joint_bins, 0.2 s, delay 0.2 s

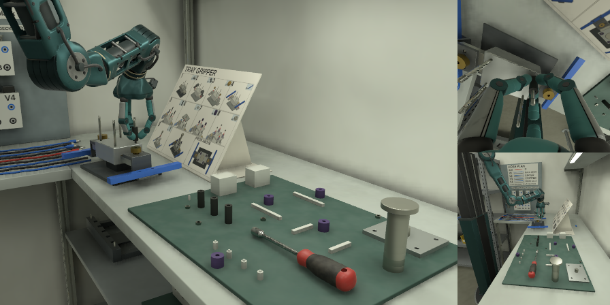R joints -31 17 89 34 -85 122, 416 272 111, 0 0 -100, 4 -100 0, 10, tips 0 -13 153, 11 6 153, -12 7 152. Torso joints 845. Base. Camera -10 -811 361, 53 81 -26, 83 -55 0

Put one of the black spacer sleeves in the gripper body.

128 128 127 128 128 128 21 128 121 131 135 134 131 122 133 131 128 128 128 128
